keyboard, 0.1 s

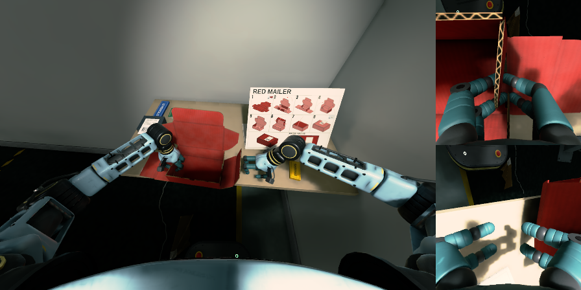R 140 571 298, -45 89 6, -88 -46 12, 35, tips 18 -26 110, 19 25 109, -19 25 109, -19 -25 110. L -205 606 348, 1 100 0, -99 1 17, 0, tips 18 -3 125, 19 -16 125, -19 -7 125, -19 8 125. Base. Head 0 52. Camera 618, 0 79 62, 100 0 0

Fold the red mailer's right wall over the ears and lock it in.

R> a11 r5 w2 i1 j3
